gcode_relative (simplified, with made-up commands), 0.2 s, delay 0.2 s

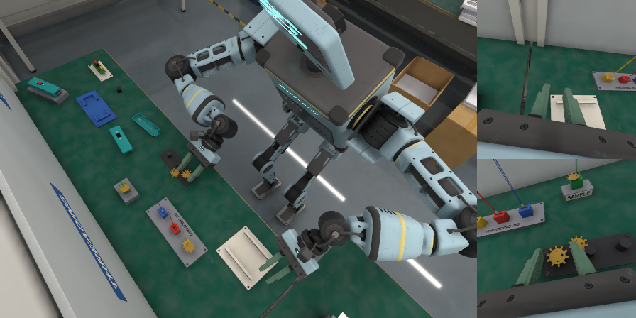R 552 -113 833, 81 0 -58, 0 -100 0, 47. L 586 310 922, 80 -16 -57, -20 -98 0, 24. Base. Camera 768 334 1702, -38 -37 -85, -75 66 6

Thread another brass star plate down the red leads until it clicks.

T1 G91 G1 X-0.1 Y0.3 Z0.2 A0.0 B0.0 C0.0 S7.2
